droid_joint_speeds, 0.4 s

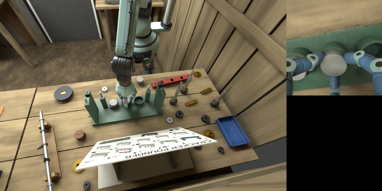R joints 18 33 99 3 39 -71, 467 -164 59, 0 -1 -100, 64 77 -1, 37, tips 0 -27 147, 22 13 146, -22 14 146. Torso joints 238. Base. Camera 872 -172 685, -55 13 -82, 18 98 4

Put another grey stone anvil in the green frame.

[-0.01, 0.02, 0.00, -0.04, -0.01, 0.04, 0.85, 0.000, 0.000, 0.000, 0.000, 0.002, 0.002, 0.000, 0.000, 0.000, 0.000, 0.000, 0.000, 0.000]
